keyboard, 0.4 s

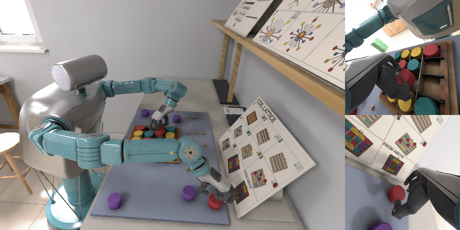R 155 566 405, 1 100 0, 91 -1 -41, 33, tips 16 14 109, 15 80 110, 6 44 74. L -60 539 769, 0 100 0, 75 0 66, 25, tips 16 -19 107, 16 -74 107, 6 -45 63. Base. Camera 616, 1 51 86, 100 -1 0

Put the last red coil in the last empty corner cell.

R> d1 f9 w1 x1 L> d1 f25 s1 x15
